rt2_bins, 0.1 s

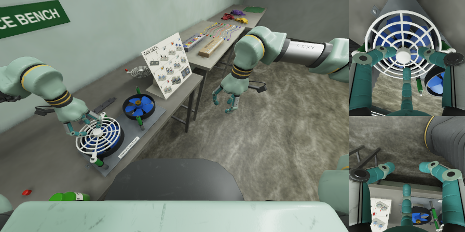R 461 -224 208, 0 0 -100, -59 81 0, 50, tips 0 -33 147, 29 17 147, -29 16 147. L 367 356 173, 0 1 -100, 76 65 1, 46, tips 0 31 146, 27 -15 146, -27 -15 146. Base. Head 0 52. Camera 102 0 584, 62 0 -79, 0 -100 0

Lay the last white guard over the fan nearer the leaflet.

0 128 128 128 128 128 128 165 128 128 128 128 128 128 128 128 128 132 146 126 128 128 114 168 128 128 128 128 128 128 128 128 128 128 128 128 128 128
